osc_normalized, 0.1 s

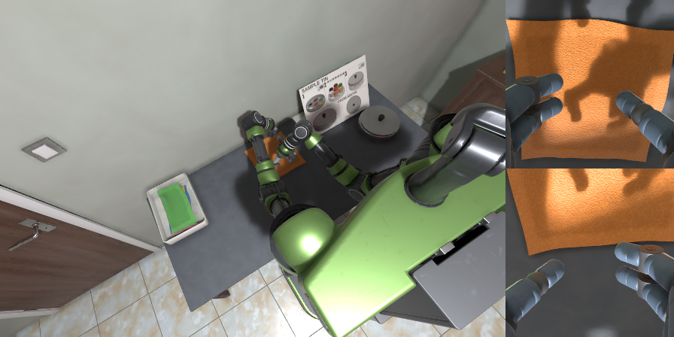R 508 -6 902, 7 5 -100, 1 -100 -5, 44, tips 0 -31 145, 12 30 146, -12 30 146. L 672 -7 902, 11 -2 -99, 0 -100 2, 46, tips 0 32 146, 12 -31 147, -12 -31 147. Base. Camera 19 320 1980, 44 -15 -89, -49 -87 -10

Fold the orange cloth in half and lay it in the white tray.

[0.005, -0.008, -0.015, 0.000, 0.000, 0.000, 0.30, 0.000, 0.000, 0.000, 0.000, 0.000, 0.000, 0.000, 0.000, 0.000, 0.006, -0.005, -0.016, 0.000, 0.000, 0.000, 0.26, 0.000, 0.006, 0.000, 0.000, -0.006, 0.000, 0.000, -0.008, 0.000, 0.000, 0.000, 0.000]
